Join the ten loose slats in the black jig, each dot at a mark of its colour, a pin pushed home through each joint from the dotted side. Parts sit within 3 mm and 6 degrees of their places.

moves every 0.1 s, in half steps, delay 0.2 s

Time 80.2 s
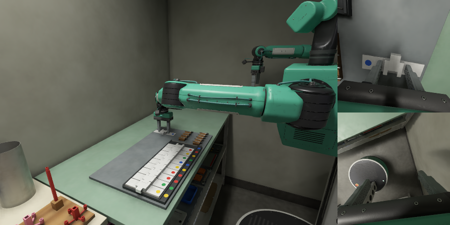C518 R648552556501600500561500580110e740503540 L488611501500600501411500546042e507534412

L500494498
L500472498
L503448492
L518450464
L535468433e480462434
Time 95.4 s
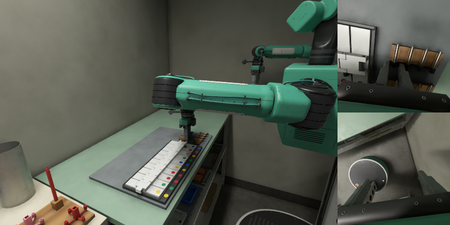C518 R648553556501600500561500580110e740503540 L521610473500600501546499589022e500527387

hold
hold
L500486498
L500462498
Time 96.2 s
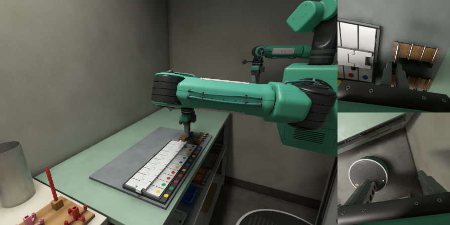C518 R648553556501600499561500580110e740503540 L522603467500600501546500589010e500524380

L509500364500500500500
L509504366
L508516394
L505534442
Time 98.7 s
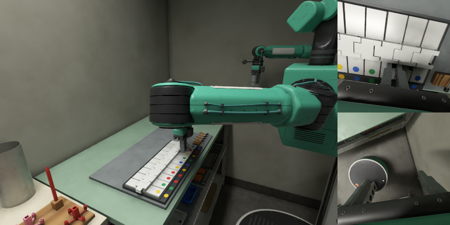C518 R648552556501600500561500580110e740503540 L513608438500600501546500589010e502527350

L500498498
L500486498
L500466498
L518462513
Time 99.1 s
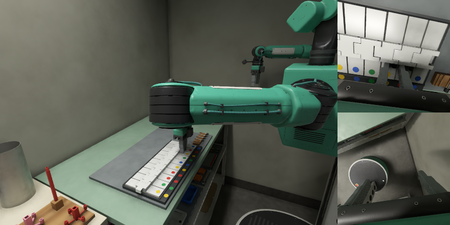C518 R648552556501600500561500580110e740503540 L513608438500600500546500589022e502527349

L546474540e492484553
L573492564e486484589
L585498578e489488612
L590498583e494490618
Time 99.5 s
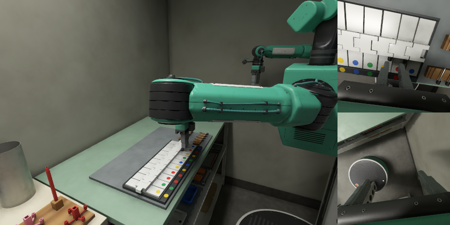C518 R648552555501600500561500580110e740503540 L517603442500600501546499589022e501524353

L593498581
L577504567
L554514545
L529514523
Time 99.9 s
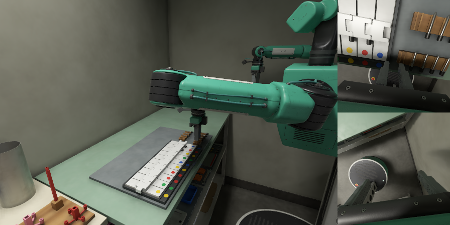C518 R648553556501600500561500580110e739503540 L535603459500600500546500589022e500522377

L511508508
L502500500
hold
hold
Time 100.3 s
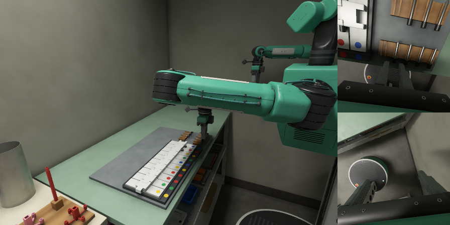C518 R648552556501600500561500580110e740503540 L543605466500600500546500589022e501523388

L500510498
L500520498
L500526498
L500522498
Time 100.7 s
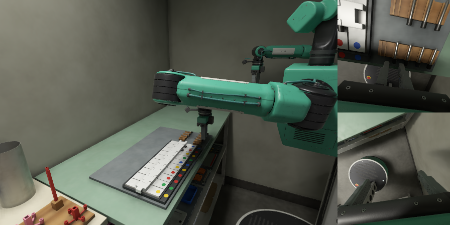C518 R649552556501600500561500580110e740503540 L543607466500600500546500589022e501525388

L500514498
L500504498502500500479
hold
hold
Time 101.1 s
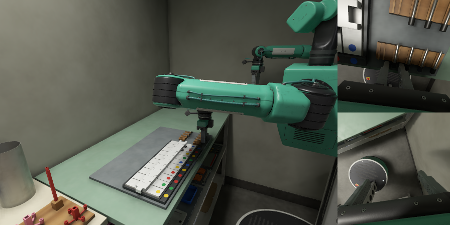C518 R648552556501600500561500580110e740503540 L543611466500600500546500589018e501527389

hold
L500496498
L500478498
L497460491e503474492
L481462465
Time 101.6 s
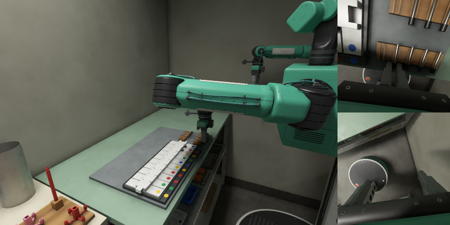C518 R648552556501600500561500580110e740503540 L543610466500600501546499589010e500527389

L464478434
L450490407
L443496396e503500379
L442498394
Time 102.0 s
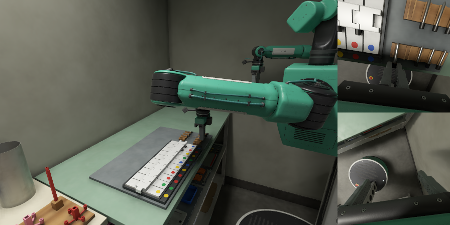C518 R648552556501600500561500580110e740503540 L537604455500600501546499589010e500523373

L443498396498500502500
L445502398
L448506405
L466520436
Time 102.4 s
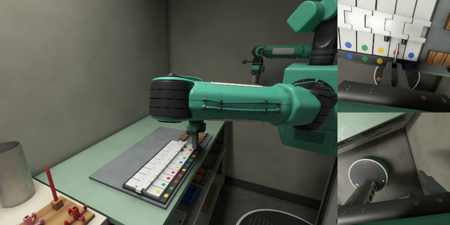C518 R648552556501600500561500580110e740503540 L526604435500600501546499589010e502524352

L485530467e508510473
L497522491
L500506500
hold
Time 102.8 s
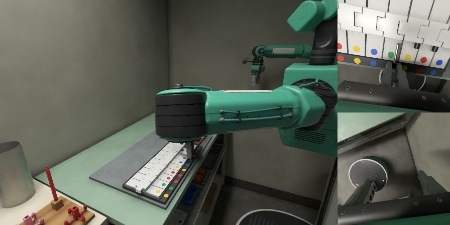C518 R648552556501600500561500580110e740503540 L520608424500600501546500589010e506528336

hold
L498498500
L491500503
L487500506
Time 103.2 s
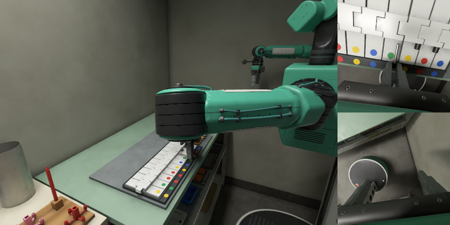C518 R648552556501600500561500580110e740503540 L520609424500600500546500589010e506528336

L482500509
L474498514
L467498517
L467498517
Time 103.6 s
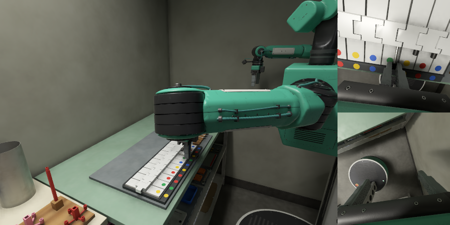C518 R648552556501600500561500580110e739503540 L515609426500600500546500589010e506528338

L472498514
L480498509
L489498504
hold
